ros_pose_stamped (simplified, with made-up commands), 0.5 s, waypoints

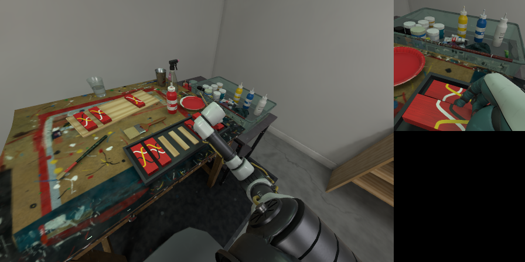R 505 -479 61, 52 3 -86, 6 -100 1, 26, tips 15 19 124, 16 73 125, 6 45 62, -10 43 56, -22 42 51. Base. Head -39 37. Camera 127 -57 510, 52 -50 -69, -62 -78 10
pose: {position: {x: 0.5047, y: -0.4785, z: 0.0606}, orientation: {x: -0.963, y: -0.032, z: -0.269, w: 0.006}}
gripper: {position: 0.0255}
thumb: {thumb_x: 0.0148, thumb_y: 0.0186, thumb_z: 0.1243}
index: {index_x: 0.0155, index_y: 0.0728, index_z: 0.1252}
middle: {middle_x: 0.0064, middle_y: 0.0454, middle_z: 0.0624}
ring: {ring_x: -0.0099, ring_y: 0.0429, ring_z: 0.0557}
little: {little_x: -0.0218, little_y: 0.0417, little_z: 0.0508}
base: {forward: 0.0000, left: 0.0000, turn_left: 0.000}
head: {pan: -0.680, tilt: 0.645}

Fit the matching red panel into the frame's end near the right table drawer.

pose: {position: {x: 0.5046, y: -0.4794, z: 0.0427}, orientation: {x: -0.962, y: -0.022, z: -0.273, w: 0.009}}
gripper: {position: 0.0105}
thumb: {thumb_x: 0.0162, thumb_y: 0.0385, thumb_z: 0.1203}
index: {index_x: 0.0176, index_y: 0.0543, index_z: 0.1205}
middle: {middle_x: 0.0064, middle_y: 0.0447, middle_z: 0.0632}
ring: {ring_x: -0.0100, ring_y: 0.0432, ring_z: 0.0556}
little: {little_x: -0.0214, little_y: 0.0417, little_z: 0.0507}
base: {forward: 0.0001, left: -0.0001, turn_left: 0.000}
